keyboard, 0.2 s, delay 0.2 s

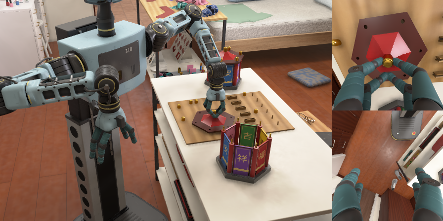R -165 665 903, 0 100 0, 68 0 74, 112, tips 19 -66 131, 19 66 131, -19 66 131, -19 -66 131. L 212 909 1487, 0 100 0, 100 0 8, 14, tips 19 15 130, 19 -15 130, -19 -5 130, -19 4 130. Base. Camera 979, -1 51 86, 100 1 0

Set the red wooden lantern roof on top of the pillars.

L> r46 s2 e1 x14
